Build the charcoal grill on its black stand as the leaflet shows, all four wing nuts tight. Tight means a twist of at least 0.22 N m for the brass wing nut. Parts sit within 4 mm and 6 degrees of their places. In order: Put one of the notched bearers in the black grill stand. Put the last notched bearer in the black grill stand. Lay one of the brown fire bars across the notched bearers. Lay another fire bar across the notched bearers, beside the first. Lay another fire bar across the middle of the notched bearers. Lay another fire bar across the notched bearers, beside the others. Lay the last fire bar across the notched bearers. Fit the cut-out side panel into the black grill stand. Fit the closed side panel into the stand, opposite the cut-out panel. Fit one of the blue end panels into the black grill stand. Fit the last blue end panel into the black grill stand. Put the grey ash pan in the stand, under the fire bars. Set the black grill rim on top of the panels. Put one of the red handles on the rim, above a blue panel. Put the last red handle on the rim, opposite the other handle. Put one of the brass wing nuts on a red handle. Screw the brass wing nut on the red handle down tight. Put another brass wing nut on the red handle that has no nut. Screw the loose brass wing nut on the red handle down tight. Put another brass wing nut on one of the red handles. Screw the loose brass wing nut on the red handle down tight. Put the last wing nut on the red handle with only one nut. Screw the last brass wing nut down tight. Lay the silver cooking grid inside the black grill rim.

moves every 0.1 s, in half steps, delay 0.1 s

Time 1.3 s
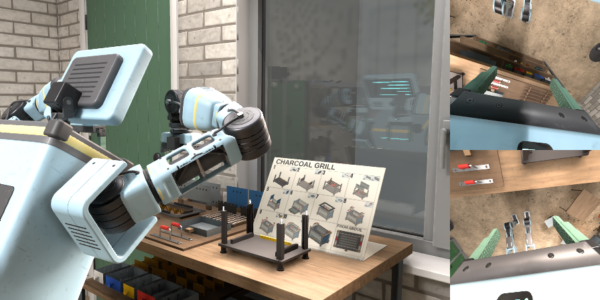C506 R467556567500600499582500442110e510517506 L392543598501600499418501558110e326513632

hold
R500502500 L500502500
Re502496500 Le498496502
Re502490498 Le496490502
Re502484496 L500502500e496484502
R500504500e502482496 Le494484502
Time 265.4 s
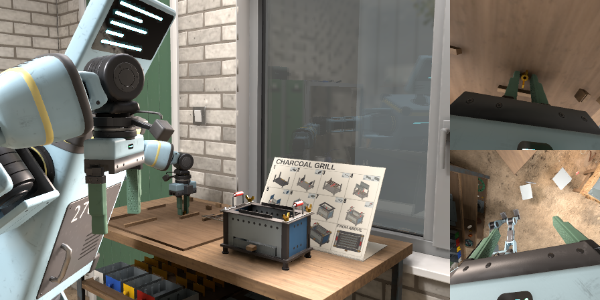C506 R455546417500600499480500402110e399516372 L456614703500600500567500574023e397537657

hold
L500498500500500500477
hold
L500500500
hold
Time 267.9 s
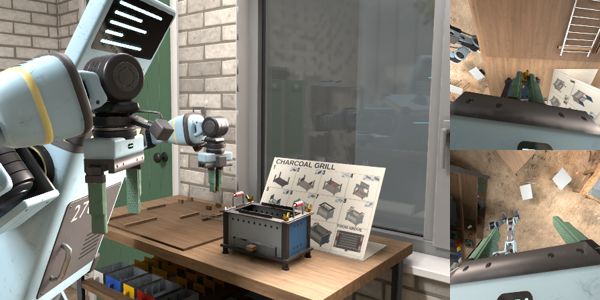C506 R455546417500600499480499402110e399516372 L491574623500600499581501559013e422532660

L527470399500506500500
L527476397500508500500
L525492399500508500500
L521516407498506500500
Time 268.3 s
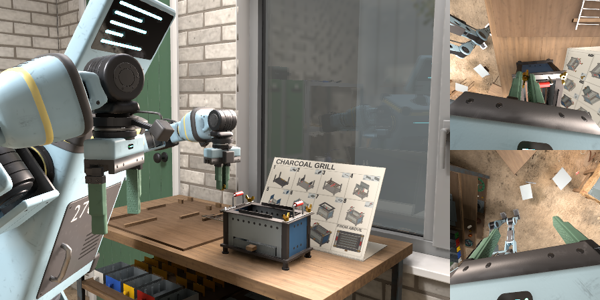C506 R455546417500600499480499402110e399516372 L497568601500600500584500555013e442531657

L515536431498504500500
L508546464
L500538490
L498518500
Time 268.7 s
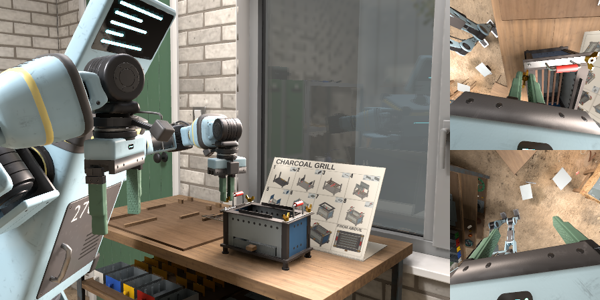C506 R455546417500600499480499402110e399516372 L499576588499600499585501553013e456532652

hold
hold
hold
L501502516500502500500
L499506528
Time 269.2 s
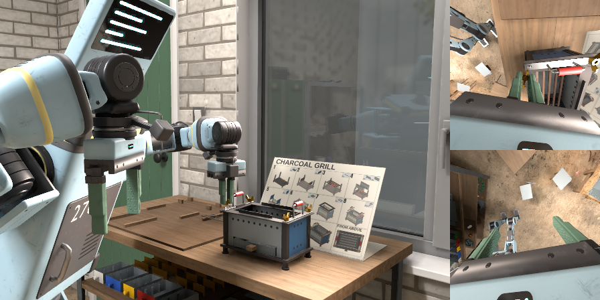C506 R455546417500600499480500402110e399516372 L499577588500600499585501553013e455532652

L499508522
L500508508
L500508500502500502500
L500510498
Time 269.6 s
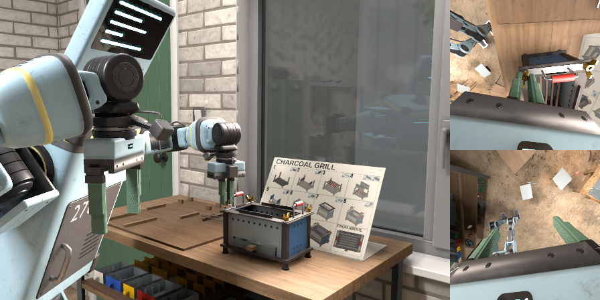C506 R455546418500600499480500402110e399516372 L499579593500600499585501552013e452532654

L500510500
L500508502500506500500
L500510502500530500500
L500510500500554500500
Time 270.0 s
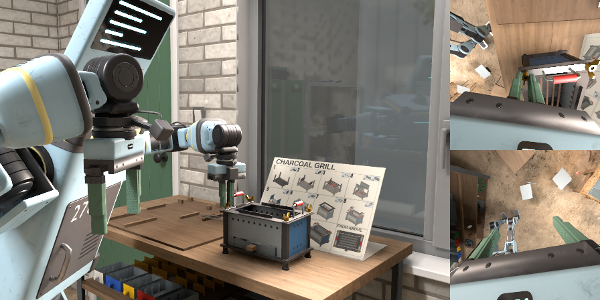C506 R455546417500600500480500402110e399516372 L499580592499600500586501551013e452533653

L500510502500568500500
L500510502500566500500
L500510502500542500500
hold
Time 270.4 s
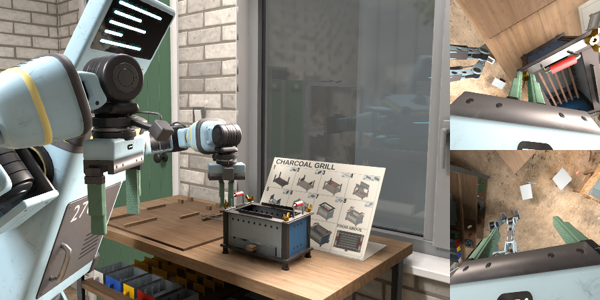C506 R455546417500600500480500402110e399516372 L499580592499600500600501510013e452533653

hold
hold
L500504502500540502500
L500498500500572502500
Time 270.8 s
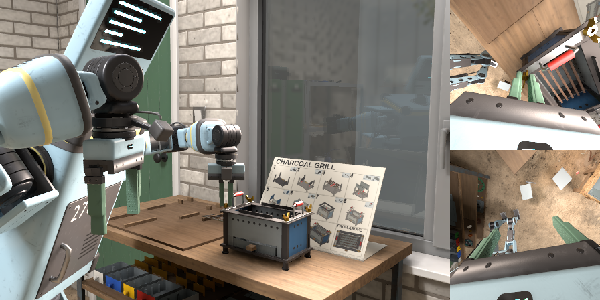C506 R455546417500600500480500402110e399516372 L499580592500600500600500503013e452533653

L500496500500554500500
hold
hold
L500500500500500500500
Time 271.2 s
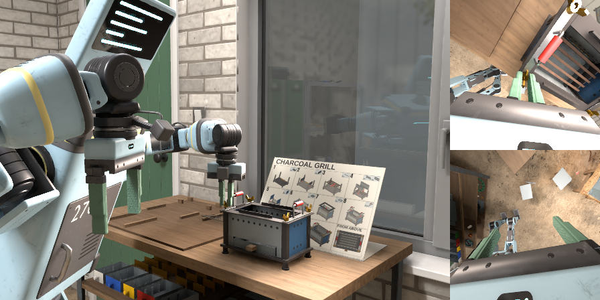C506 R455546418500600499480499402110e399516372 L499579592499600500595501468013e453533653

L500502500500498500500
L500506500500486500500
L500510502500474500500
L498510504500468500500
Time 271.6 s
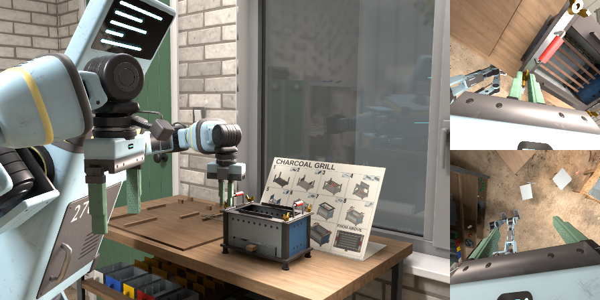C506 R455546417500600499480500402110e399516372 L499580592499600500596501472013e452533653

L498510504500466500500
L496510502500466502500
L496510500500466502500e502494500
L496510498500466502500
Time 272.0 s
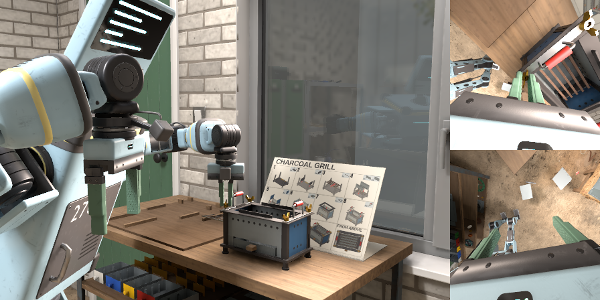C506 R455546417500600500480500402110e399516372 L499580592500600500600500496013e452533653

L498510496500466502500
L504504496500468500500
L506504496500468500500
L506504500500466500500
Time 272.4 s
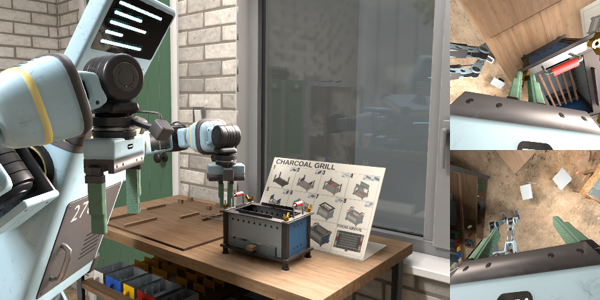C506 R455546418500600499480500402110e399516372 L499580592499600500598501521013e452532653

L508504502498466500500
L506504504498466500500
L506504504500468498500
L504504504500478498500
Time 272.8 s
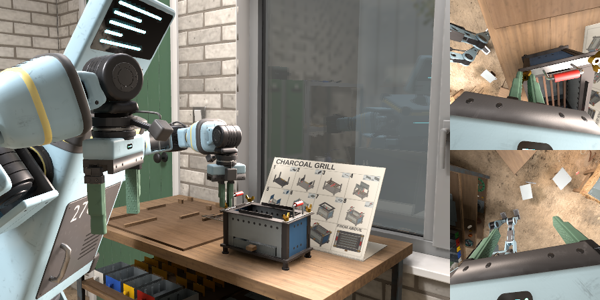C506 R455546417500600500480500402110e399516372 L499580592499600499590502543013e452532653

L504504502500492500500
L502504500502522502500
L502504500500552502500
L502504502500568500500
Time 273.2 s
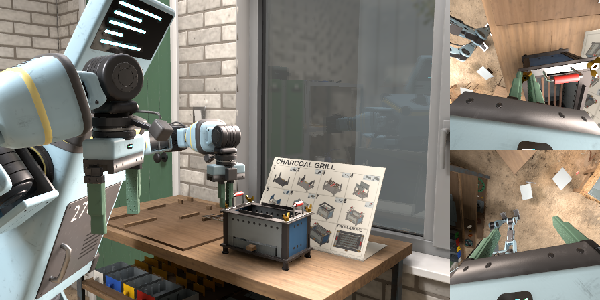C506 R455546417500600500480500402110e399516372 L499580592499600500590501544013e452533653

L502504502500566500500
L504504502500542500500
hold
L504504502
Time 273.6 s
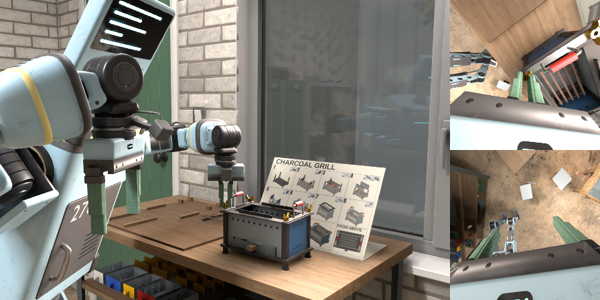C506 R455546417500600500480500402110e399516372 L498580592499600500600501504012e452533653

hold
L504504502500506500500
L502500502500540500500
L500498500500568500500
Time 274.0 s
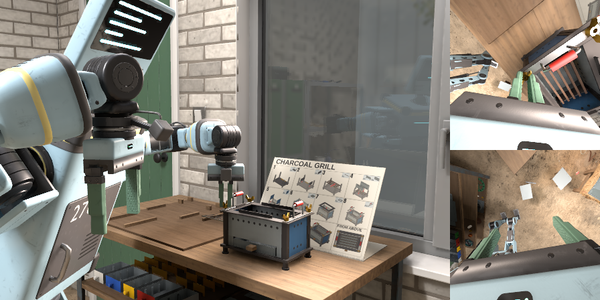C506 R455546417500600500480500402110e399516372 L498580592499600500600501501012e452533653

L500496500500552500500
L502496500
L502496500500504500500
hold
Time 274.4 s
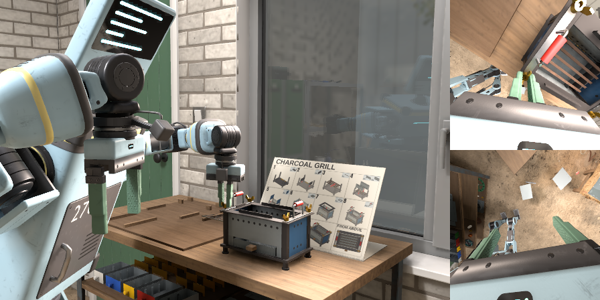C506 R455546418500600499480499402110e399516372 L498580592499600500595501469012e452533653

L502496500500500500510
L502496500500500500507
hold
hold
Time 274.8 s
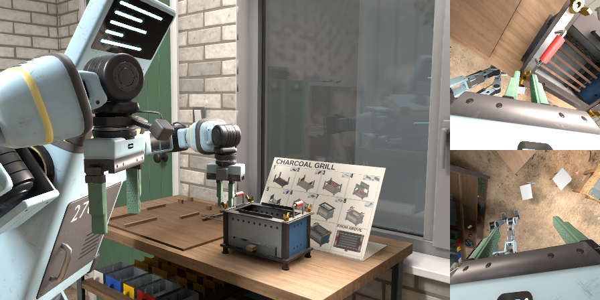C506 R455546417500600499480500402110e399516372 L499580592499600500595501468021e452533653

L500498500
L498482500
L498466500
L500474500
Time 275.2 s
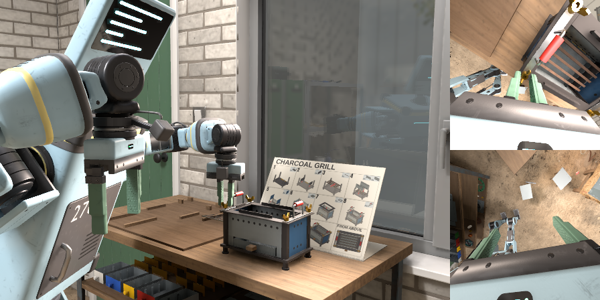C506 R455546417500600499480499402110e399516372 L498578592499600500595501468019e452533653

hold
hold
L500500500
hold
L490500507500500500481
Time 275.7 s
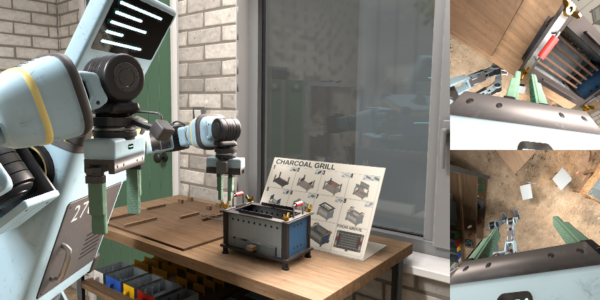C506 R455546417500600499480500402110e399516372 L498575592499600500595501468019e453532653

L475500525
L471510529
L483530515
L510534508
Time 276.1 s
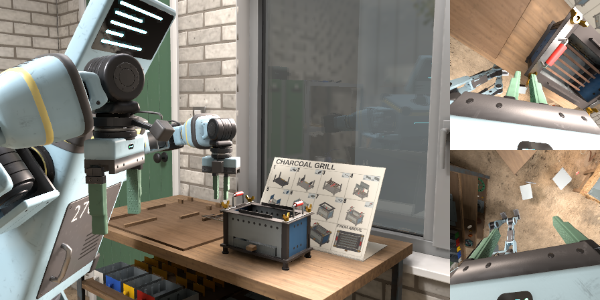C506 R455546417500600500480500402110e399516372 L494576596499600500595501468019e447532656

L537518512
L550504502
L549500478e551500480
L532498456
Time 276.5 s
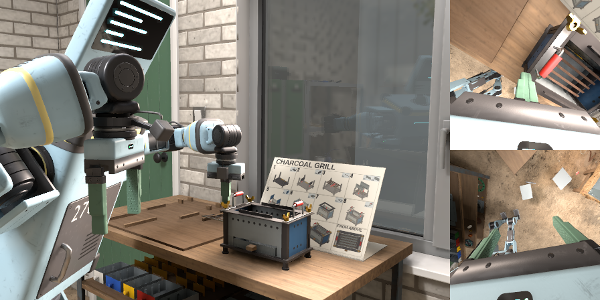C506 R455546417500600499480500402110e399516372 L500580598499600500595501468000e449533655

L503498444
L468500452
L445500475
L444500507
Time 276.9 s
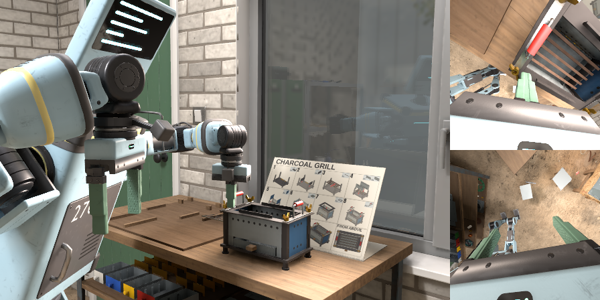C506 R456546417500600499480499402110e399516372 L501580588499600500595501468000e458533651

L454502536
L481502553
L515500555
L542500538
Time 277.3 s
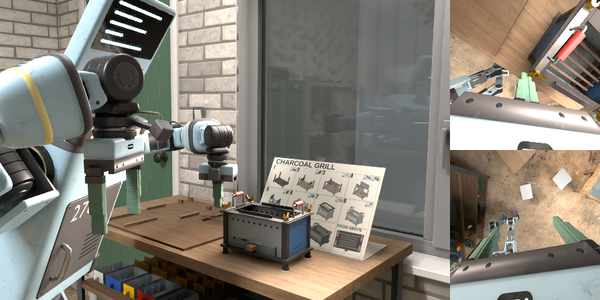C506 R455546417500600500480500402110e399516372 L493580593500600500595500468000e447532655

L558502511
L551502478
L534500454
L503500444
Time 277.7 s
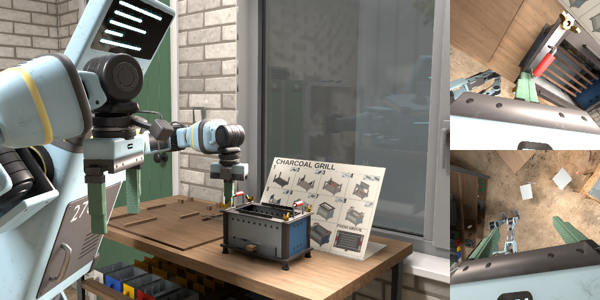C506 R455546418500600499480499402110e399516372 L502580596499600500595501468000e452533654

L470500450
L449500475
L442500507
L454500534
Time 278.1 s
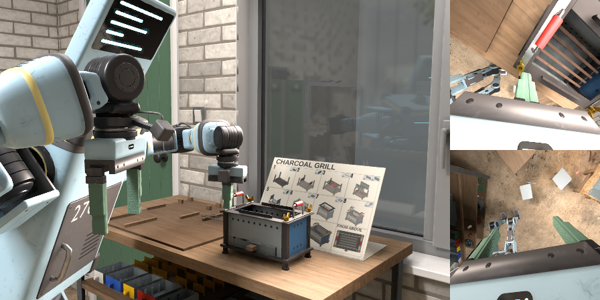C506 R455546417500600500480500402110e399516372 L499580587499600501595501468000e456533651

L481500553
L513500553
L542502540
L556502511
